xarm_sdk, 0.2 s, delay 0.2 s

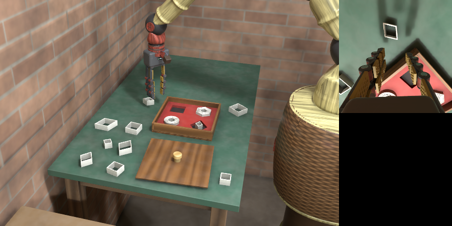R 705 -131 879, -1 0 -100, -56 -83 1, 43. Base. Camera 154 1202 1601, 30 -81 -50, -93 -36 2
arm.set_servo_cartesian([705.4, -130.5, 878.7, 179.5, 0.7, -34.0])
arm.set_gripper_position(274)
base.move(0.0, 0.0, 0.0)

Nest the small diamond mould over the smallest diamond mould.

arm.set_servo_cartesian([748.9, -150.3, 866.0, 179.9, 0.2, -31.4])
base.move(0.2, 0.0, 0.0)
